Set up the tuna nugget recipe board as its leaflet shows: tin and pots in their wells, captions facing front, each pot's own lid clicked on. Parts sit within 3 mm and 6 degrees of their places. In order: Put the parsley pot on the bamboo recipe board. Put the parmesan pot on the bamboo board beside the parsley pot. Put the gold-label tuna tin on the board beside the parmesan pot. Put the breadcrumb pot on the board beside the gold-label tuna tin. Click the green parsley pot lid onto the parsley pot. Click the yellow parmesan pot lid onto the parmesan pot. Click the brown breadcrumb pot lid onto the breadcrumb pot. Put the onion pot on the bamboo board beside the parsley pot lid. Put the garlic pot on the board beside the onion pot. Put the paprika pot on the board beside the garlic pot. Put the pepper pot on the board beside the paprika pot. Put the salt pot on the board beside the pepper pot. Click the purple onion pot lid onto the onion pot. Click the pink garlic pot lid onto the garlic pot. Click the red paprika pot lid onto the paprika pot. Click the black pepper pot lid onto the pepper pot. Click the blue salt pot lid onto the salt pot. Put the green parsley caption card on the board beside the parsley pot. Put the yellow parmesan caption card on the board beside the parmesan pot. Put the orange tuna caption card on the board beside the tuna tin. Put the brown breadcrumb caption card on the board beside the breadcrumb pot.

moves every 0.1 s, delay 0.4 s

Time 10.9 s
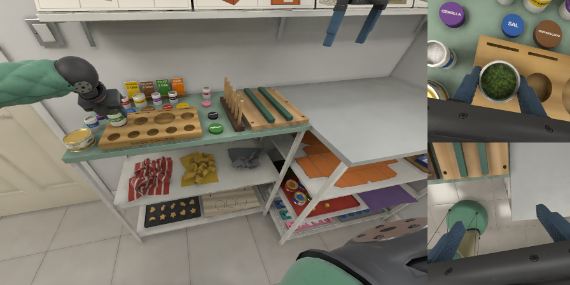C542 R589523378500600500594500533110e669486281 L408584382490587549598500519053e320530270

L500500498500500499510
L500500499500500499509
hold
hold
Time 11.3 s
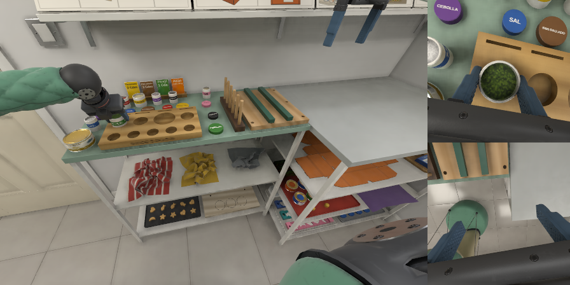C542 R589523378500600500594500533110e669486281 L408588382490586550598500519053e320532270

L499498498
hold
hold
hold
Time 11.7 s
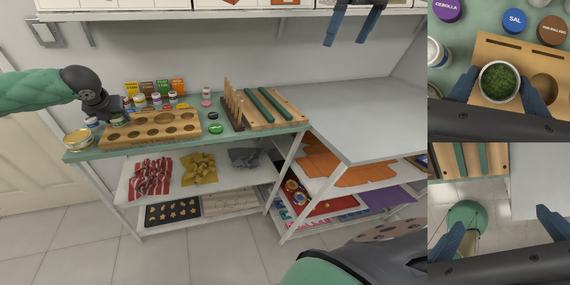C542 R589523378500600500594500533110e669486281 L408588383491586549598499519062e320532270

L500491499
L500482500
L500473504500504500500e503488502
L500470509500508500500
L499473520500512500500
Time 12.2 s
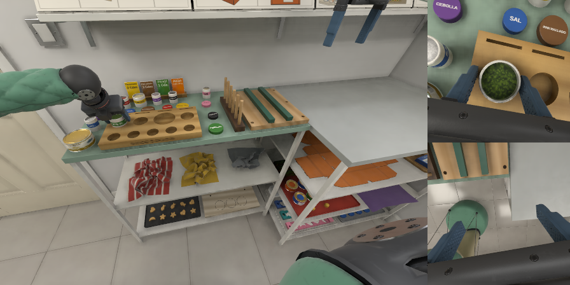C542 R589523378500600500594500533110e669486281 L408588382491586549598499519062e320532270

L499481531500515500506
L501491537500517500500
L502498537500518501500e511504522
L503501535501518500500e512506523
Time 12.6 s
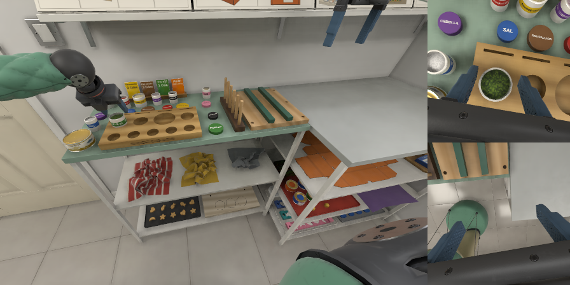C542 R589523378500600500594500533110e669486282 L408576386495586550599500511062e321527271

L504502535501519500500e512511524
L504505535501519500500e514515527
L505507536501518500500e517515530
L505510537500517500500e519516531
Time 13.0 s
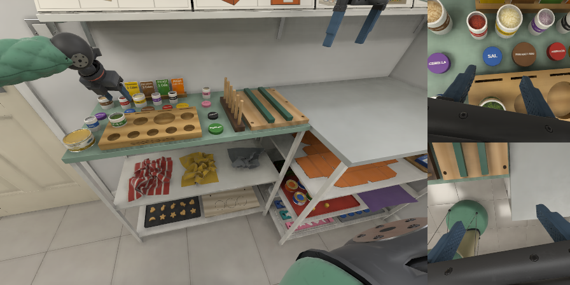C542 R589523378500600500594500533110e669486281 L409573402508587549599500484068e325529278

L504511536501515500500e520517531
L503510528501510500500e517515525
L502507516501506500500e512510517
L501503507e508507511
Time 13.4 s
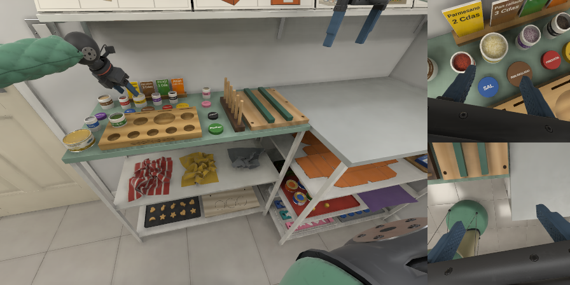C542 R589523378500600500594500533110e669486281 L411576417520587546592500460068e329533286

hold
hold
hold
L500505499500500500500
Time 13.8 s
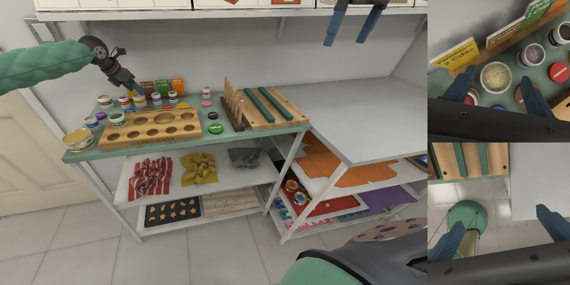C542 R589523378500600500594500533110e669486281 L413581430528587542583500444068e336538296

L500512499
L499516499
L499516499
L500513498
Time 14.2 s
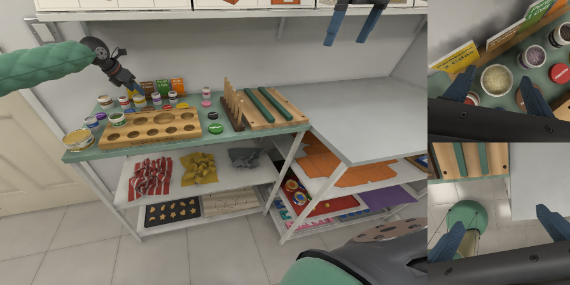C542 R589523378500600500594500533110e669486281 L413581430527587542583500445068e336538296

L500508498
L499503499
hold
hold
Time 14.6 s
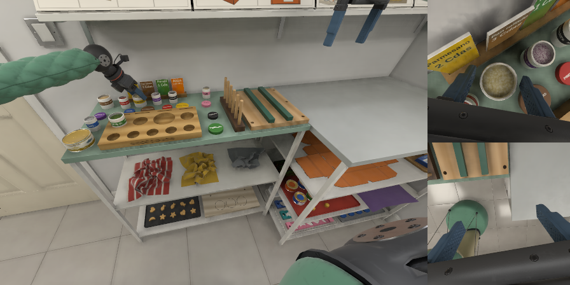C542 R589523378500600500594500533110e669486281 L413589430527587542583500445068e336542296

L500498498500500500476
hold
hold
hold
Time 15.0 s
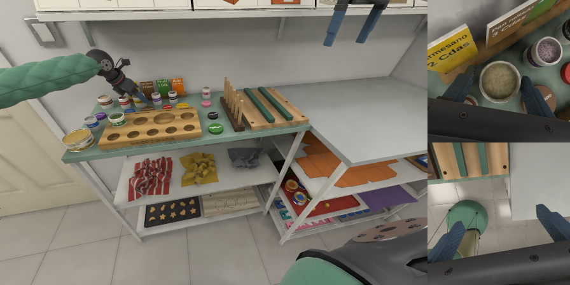C542 R589523378500600500594500533110e669486281 L413591430527587542583500445068e336543296

hold
hold
hold
hold
L500493498500499500500
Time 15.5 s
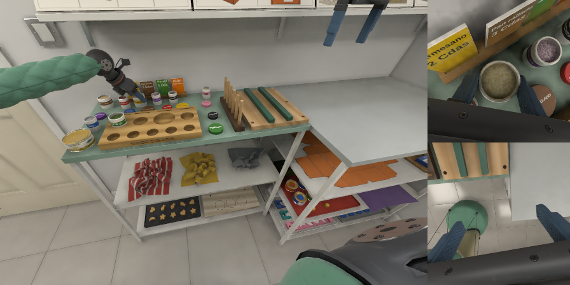C542 R589523378500600500594500533110e669486281 L413591430527587542583500445053e336543296

L501487495500497500500e503493503
L504483485500493500500e498488496
L508482474500489500500e494485490
L509485469500486500500
L510489469500484500500
L509492470500483499500
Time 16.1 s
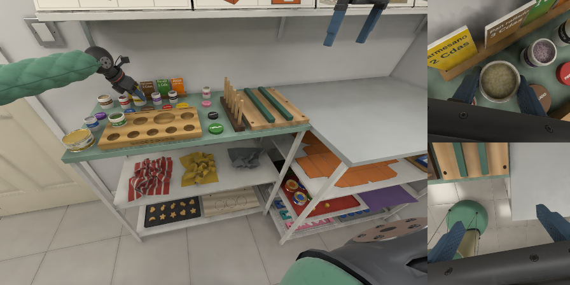C542 R589523378500600500594500533110e669486281 L414587427525587543586500449053e335539294

L509494470500483499500
L508495471499484500500e500488497
L509496470499483500500
L509497469500483500500
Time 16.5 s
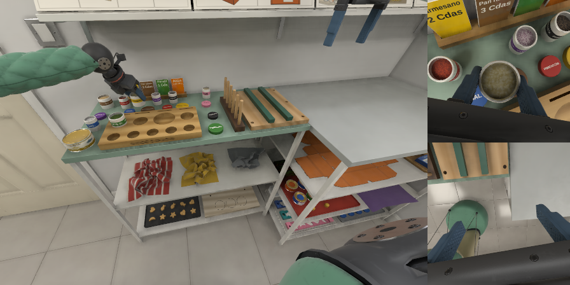C542 R589523378500600500594500533110e669486281 L418582414514586548596500472053e331533289

L509498468500484500500
L510499466500484500500e503493502
L511500466499486500500e504492503
L509501474499490500500
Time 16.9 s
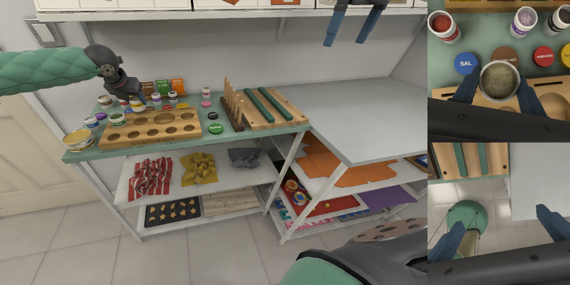C542 R589523378500600500594500533110e669486281 L422581401501586550600500497053e330528286

L506502482500494500500
L502501491
hold
hold
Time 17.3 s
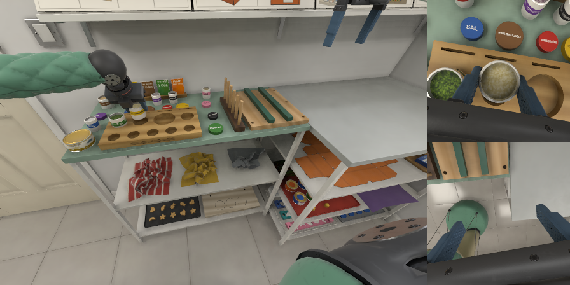C542 R589523378500600500594500533110e669486281 L426581388491587549598500518053e330525285

hold
L501502498
L501506498
L500509498
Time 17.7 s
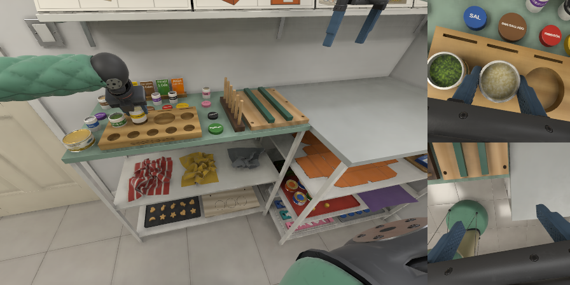C542 R589523378500600500594500533110e669486281 L427582386490587549598500520053e330525285

L499509499
L499507499
L500504499
L500502498
L500501498500500500510
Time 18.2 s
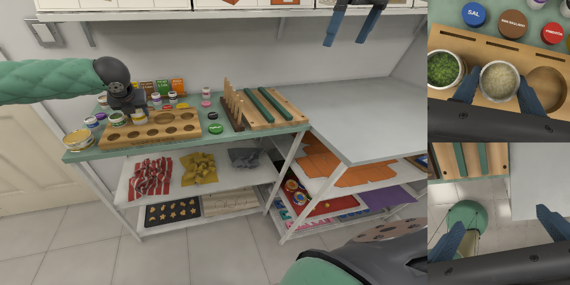C542 R589523378500600500594500533110e669486281 L427585386490587549598500519053e330527286

L499499499500500500509
L499499499
hold
hold
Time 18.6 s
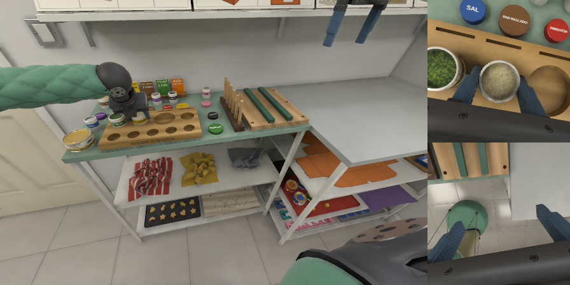C542 R589523378500600500594500533110e669486281 L427588386490587549598500519053e330528286

hold
hold
hold
L500492499
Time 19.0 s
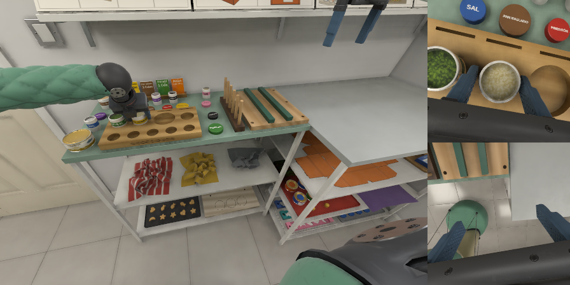C542 R589523378500600500594500533110e669486281 L427588386490587549598500519062e330528286

L499484499e502493501
L499476498500500499500e502488499
L497473497499500499500
L489477492497500499500
L480485487494500499512
L468493480491500498500
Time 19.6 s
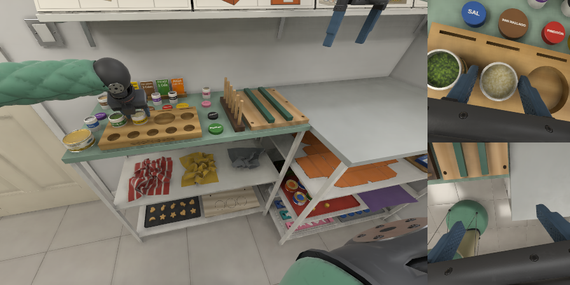C542 R589523378500600500594500533110e669486281 L427582386490587549598500519062e330525285

L459500475488500497530e483503471
L456505472485500497500
L457508472483500497511
L456511471483500497500
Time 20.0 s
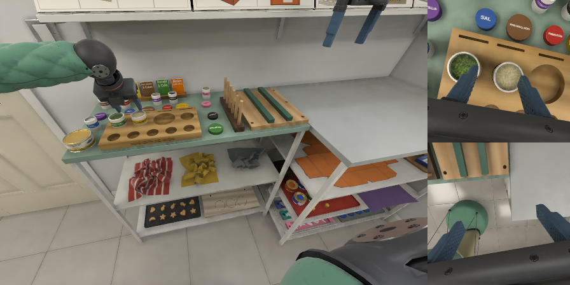C542 R589523378500600500594500533110e669486281 L418576381492591541598500519066e325523277

L457513472484499497500e488510477
L459513475486499497500e490508479
L463512477489500498500
L474509483493500499500
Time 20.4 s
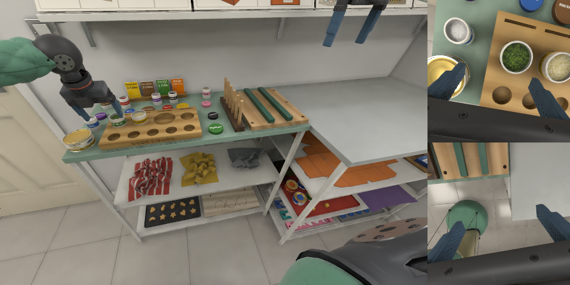C542 R589523378500600500594500533110e669486282 L399579369497598518598500519098e318527263

L483507489496500500500
L492503495498500500500
hold
hold
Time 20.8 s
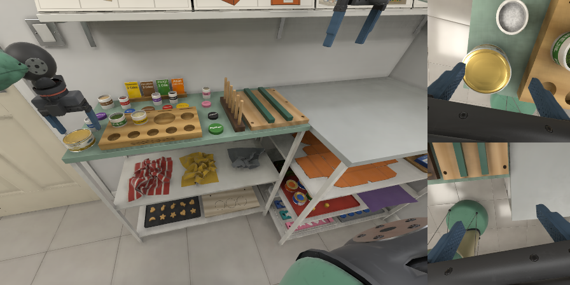C542 R589523378500600500594500533110e670486282 L384585360500600502598499520098e314530254

hold
L499504498
L499510498
L499512499
L500511499
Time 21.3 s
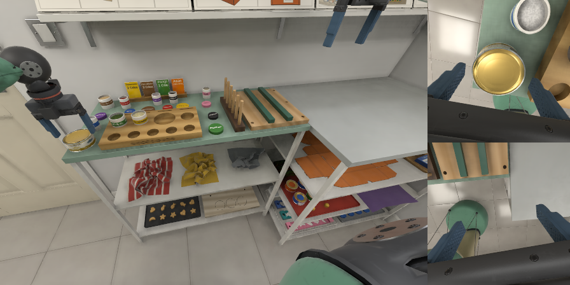C542 R589523378500600500594500533110e669487282 L382586359500600500598500520098e313531252

L500508499
L500504499
hold
hold
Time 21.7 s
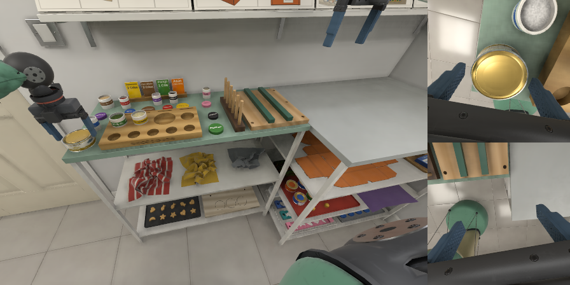C542 R589523378500600500594500533110e669486282 L382590359500600500598500520098e313533253

L499499499500500500476
hold
hold
hold
